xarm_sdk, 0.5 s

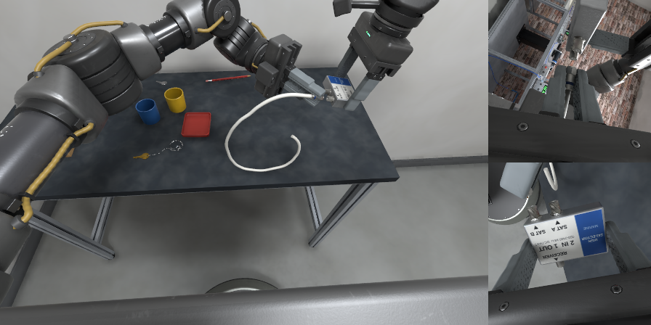R 491 -228 1044, -1 22 -98, 100 -1 -1, 74. L 467 -160 1053, -70 -69 -16, 0 -23 97, 10. Camera 122 -4 1343, 57 -3 -82, -6 -100 0
right.set_servo_cartesian([490.6, -227.8, 1044.4, -179.6, -12.5, 89.6])
right.set_gripper_position(573)
left.set_servo_cartesian([466.7, -159.6, 1053.0, 99.3, 9.2, -44.0])
left.set_gripper_position(81)

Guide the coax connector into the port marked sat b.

right.set_servo_cartesian([490.6, -228.0, 1044.8, -179.6, -12.5, 89.6])
right.set_gripper_position(499)
left.set_servo_cartesian([466.7, -169.3, 1050.2, 99.3, 9.3, -44.0])
left.set_gripper_position(3)
